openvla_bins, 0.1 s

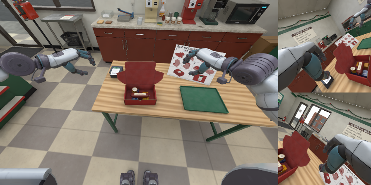R 284 -146 550, -22 15 96, -35 -93 6, 51, tips 22 22 153, 30 93 155, 6 94 155. L -288 -142 550, 35 21 91, -58 82 3, 46, tips 22 -25 153, 30 -91 154, 6 -92 154. Base. Head 0 52. Camera 714, 0 -62 -79

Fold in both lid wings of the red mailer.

127 128 132 129 127 129 105 128 129 128 128 126 128 128 128 128 129 128 132 129 128 125 101 128 128 128 128 128 128 128 128 128 128 128 128 128 128
